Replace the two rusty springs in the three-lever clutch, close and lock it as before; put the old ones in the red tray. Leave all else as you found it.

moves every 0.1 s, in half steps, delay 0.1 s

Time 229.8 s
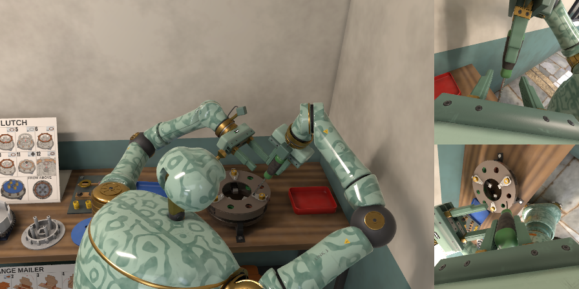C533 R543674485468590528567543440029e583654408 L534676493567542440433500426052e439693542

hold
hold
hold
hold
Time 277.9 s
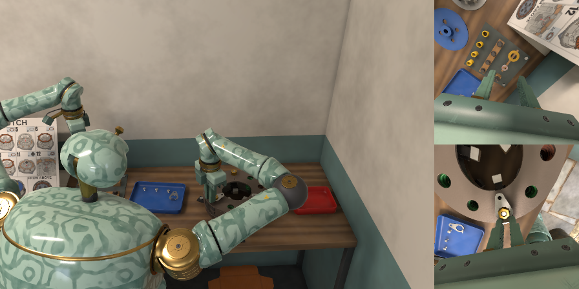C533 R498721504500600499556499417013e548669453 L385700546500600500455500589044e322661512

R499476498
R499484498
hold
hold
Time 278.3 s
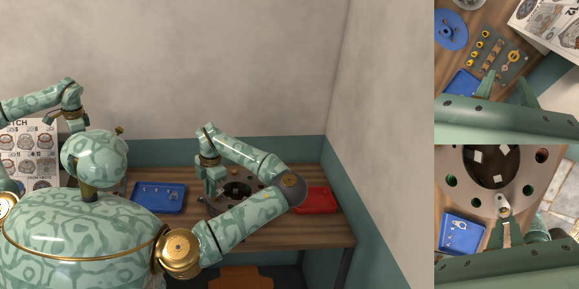C533 R498716504500600500556499417013e548667453 L385700546500600500455500589044e322661512

R500500500
R493500504500496500500
R456500527500472500500
R414498553500444500500
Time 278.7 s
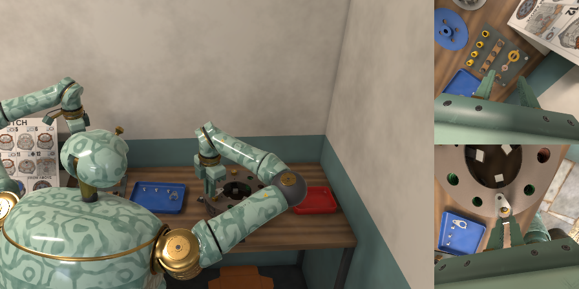C533 R497716505500600499558499419013e547666454 L385700546500600500455500589044e322661512

R391500567497430499500
R388500568498428501500
R389502566501426502500
R395510564501428502500
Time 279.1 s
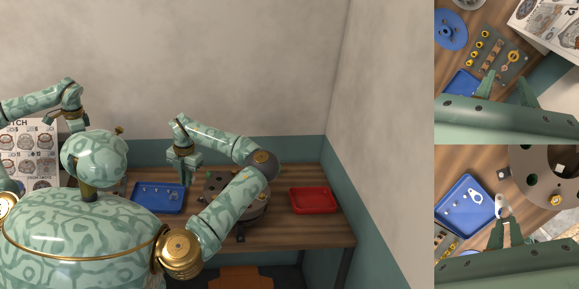C533 R475716519501600498590498456013e533663472 L384700546500600500455500589044e322661512

R407536558501444502500
R424566546503466501500
R446588534503484501500
R463590523
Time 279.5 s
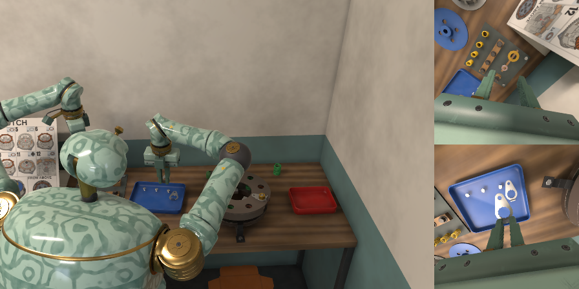C533 R457726529501600498599499489013e515666486 L384700546500600500455500589044e322661512

R478560511
hold
R500502500
hold
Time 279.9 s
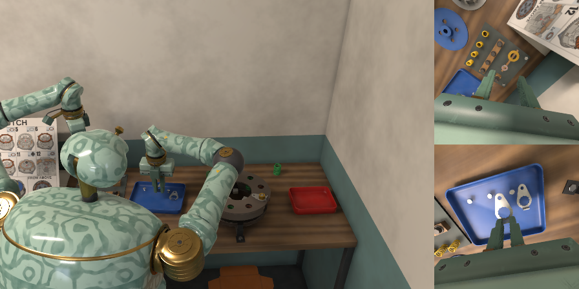C533 R453736532501600498600499490013e510673490 L385700546500600500455500589044e322661512

hold
hold
R499516498
R499532498
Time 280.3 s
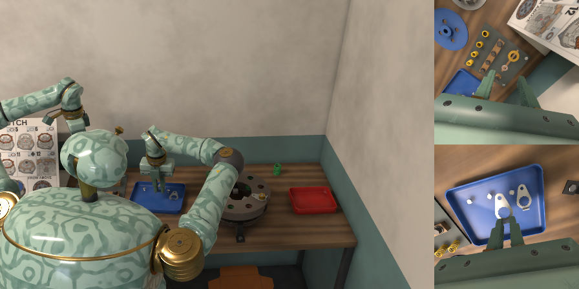C533 R453736532501600498600499490013e511673490 L384700546500600500455500589044e322661512

R500540500
R500536500
R500524500
R499512498
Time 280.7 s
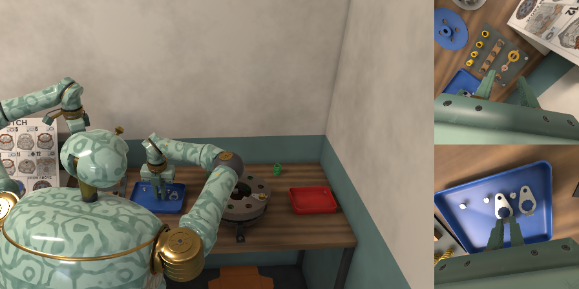C533 R453744532501600498600499490013e511678491 L385700546500600500455500589044e322661512

R499506498
R501506497
hold
R502502499
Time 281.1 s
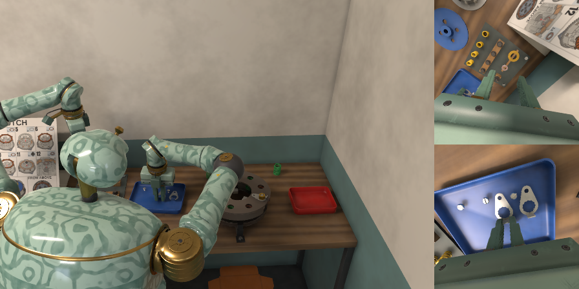C533 R453746532500600499600500490013e511679491 L384700546500600500455500589044e322661512

hold
hold
R500500500500500500500
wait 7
R499498498500500500511
hold
hold
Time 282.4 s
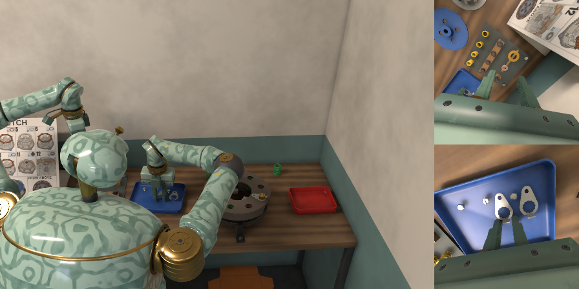C533 R453746532500600499600500490024e511679491 L385700546500600500455500589044e322661512

hold
R500492500
R502462499499500498500
R501428497
R499398498
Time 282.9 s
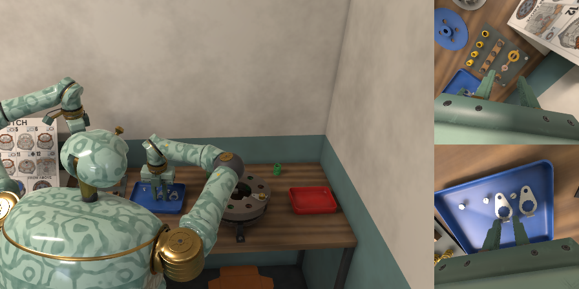C533 R453743532501600498600499490024e511677491 L385700546500600500455500589044e322661512

R507386496500498500500
R532390489500488500500
R563408481500478500500
R596442473500464500500
